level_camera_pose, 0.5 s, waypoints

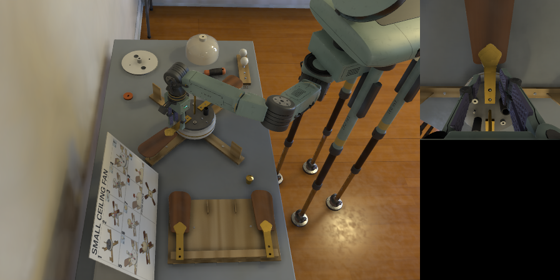R -68 1148 961, 0 100 0, -74 0 67, 37. Base. Camera 2042, 4 79 61, 100 -5 0
R483787490500600500426500567037 B500500500

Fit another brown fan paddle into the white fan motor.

R484777473489599488419498559045
